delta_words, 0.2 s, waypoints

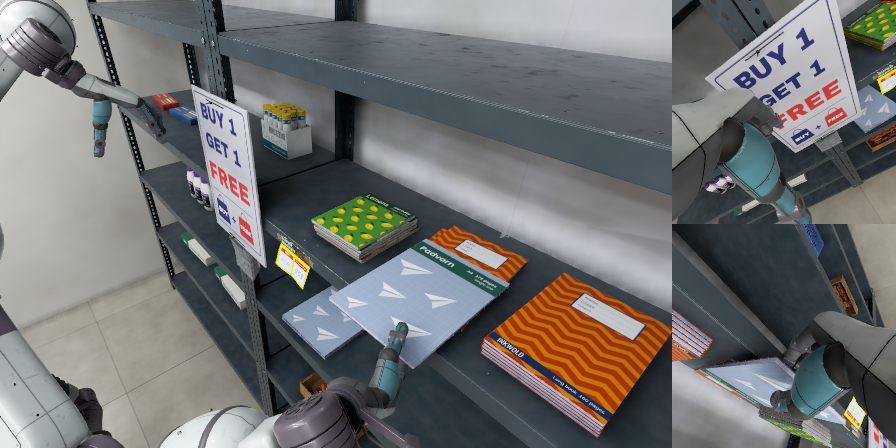R 107 523 445, 44 -19 88, 8 98 17, 23, tips 22 36 153, 30 81 154, 6 78 155. L -496 354 903, 0 100 0, -77 0 -64, 119, tips 21 14 152, 30 -130 154, 6 -130 154. Camera 1745, 0 54 84, 100 0 0

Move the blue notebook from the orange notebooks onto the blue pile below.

R away 13 tipaway 1 close 7t500504500i500496500m500498500 L right 0
